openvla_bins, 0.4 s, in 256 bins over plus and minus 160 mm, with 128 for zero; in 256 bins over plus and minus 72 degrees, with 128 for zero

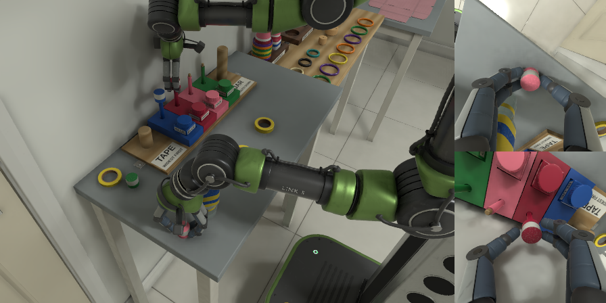R -148 -195 965, -5 72 69, -2 69 -72, 32, tips 0 -25 144, 12 25 146, -12 25 146. L -97 167 757, -4 69 73, -100 -5 0, 24, tips 0 22 146, 12 -19 147, -12 -18 147. Base. Camera 689, 3 -69 -72

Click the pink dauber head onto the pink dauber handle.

130 124 123 128 128 128 75 128 128 128 128 128 128 128 128 128 129 124 122 128 128 128 9 128 112 121 128 140 123 128 140 123 128 128 128
